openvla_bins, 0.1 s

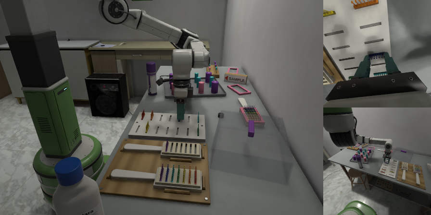R 80 25 901, 3 89 45, 15 -45 88, 42. Base. Camera 1314, -3 -89 -45

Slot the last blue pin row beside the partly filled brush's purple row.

128 123 126 128 128 128 103 128 128 128
